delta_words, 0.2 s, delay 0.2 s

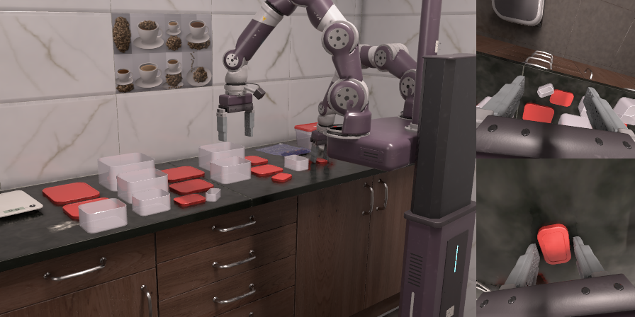R 348 546 2108, -9 98 15, -87 0 -49, 55. L -6 317 1510, 0 100 0, -75 0 -66, 94. Base. Camera 1411, 0 25 97, 100 0 0

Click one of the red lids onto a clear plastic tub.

R up 2 close 23 L right 0
